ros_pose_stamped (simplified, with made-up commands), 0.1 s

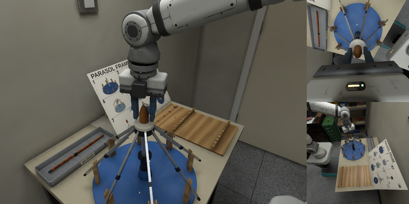R 509 97 246, 1 0 -100, -88 -47 0, 35. Base. Camera 208 404 537, 57 -65 -50, -75 -66 1
pose: {position: {x: 0.5094, y: 0.0967, z: 0.2456}, orientation: {x: 0.857, y: -0.515, z: 0.004, w: 0.000}}
gripper: {position: 0.0346}
base: {forward: 0.0000, left: 0.0000, turn_left: 0.000}

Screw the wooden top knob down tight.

pose: {position: {x: 0.5094, y: 0.0969, z: 0.2458}, orientation: {x: 0.955, y: -0.297, z: 0.005, w: 0.004}}
base: {forward: 0.0001, left: 0.0000, turn_left: 0.000}
